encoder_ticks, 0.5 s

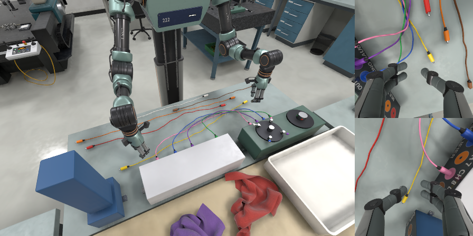R joints 25 19 75 17 -101 -34, 541 -379 947, 0 0 -100, 87 49 0, 27, tips 0 -23 145, 12 22 147, -12 21 146. L joints 11 11 99 12 -109 -23, 468 299 949, 0 1 -100, -91 42 0, 28, tips 0 23 145, 12 -22 147, -12 -21 146. Torso joints 861. Base. Camera 934 -335 1571, -61 22 -76, 38 93 -3
2335,2265,2904,2247,896,1655,27,0,-23,145,12,22,147,-12,21,146,2170,2178,3174,2179,806,1788,28,0,23,145,12,-22,147,-12,-21,146,861,0,0,2048

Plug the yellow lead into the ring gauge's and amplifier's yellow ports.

2373,2353,2782,2317,964,1907,27,0,-23,145,12,22,147,-12,22,146,2067,2234,3273,2242,809,2188,28,0,24,145,12,-22,146,-12,-22,146,861,0,0,2048
